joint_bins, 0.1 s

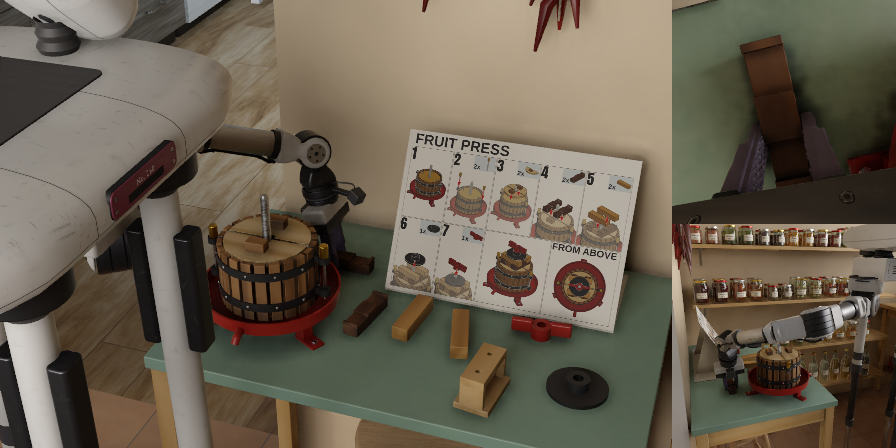R joints -37 90 108 90 76 64 -137, 766 -116 19, -8 -24 -97, -100 2 7, 30. Torso joints 635. Base. Camera -825 -750 1113, 80 32 -51, 36 -93 -3

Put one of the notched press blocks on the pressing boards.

128 128 128 128 128 128 128 0 128 128 128 128
